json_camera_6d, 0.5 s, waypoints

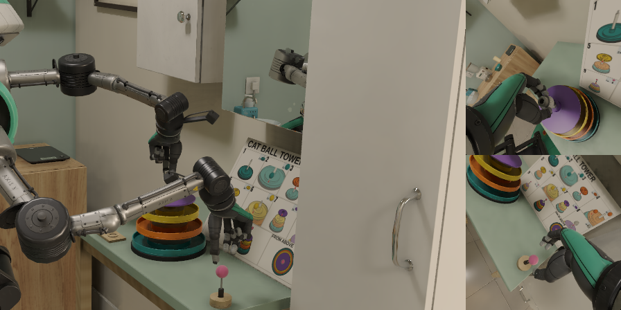R -21 207 1575, -6 97 23, 43 -19 88, 53, tips 15 13 124, 24 81 125, 6 81 125, -10 40 66, -21 39 60. L -158 51 1874, -5 97 24, 19 25 -95, 26, tips 15 -25 124, 24 -66 125, 6 -67 125, -10 -43 56, -22 -41 51. Base. Camera 696, 5 -97 -24
{"right": {"position": [-0.021, 0.207, 1.575], "rotation": [-0.900, -0.150, 0.409, 0.432, -0.188, 0.882], "gripper": 0.053, "thumb": [0.015, 0.013, 0.124], "index": [0.024, 0.081, 0.125], "middle": [0.006, 0.081, 0.125], "ring": [-0.010, 0.040, 0.066], "little": [-0.021, 0.039, 0.060]}, "left": {"position": [-0.158, 0.051, 1.874], "rotation": [0.980, 0.003, 0.199, 0.192, 0.247, -0.950], "gripper": 0.026, "thumb": [0.015, -0.025, 0.124], "index": [0.024, -0.066, 0.125], "middle": [0.006, -0.067, 0.125], "ring": [-0.010, -0.043, 0.056], "little": [-0.022, -0.041, 0.051]}, "base": [0.000, 0.000, 0.000]}

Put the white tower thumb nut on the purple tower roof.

{"right": {"position": [-0.021, 0.208, 1.575], "rotation": [-0.900, -0.151, 0.408, 0.432, -0.188, 0.882], "gripper": 0.053, "thumb": [0.015, 0.013, 0.124], "index": [0.024, 0.081, 0.125], "middle": [0.006, 0.081, 0.125], "ring": [-0.010, 0.040, 0.065], "little": [-0.021, 0.039, 0.060]}, "left": {"position": [-0.158, 0.071, 1.877], "rotation": [0.977, 0.039, 0.207, 0.191, 0.256, -0.948], "gripper": 0.012, "thumb": [0.016, -0.041, 0.120], "index": [0.022, -0.058, 0.123], "middle": [0.006, -0.058, 0.122], "ring": [-0.010, -0.044, 0.055], "little": [-0.021, -0.041, 0.051]}, "base": [0.000, 0.000, 0.000]}
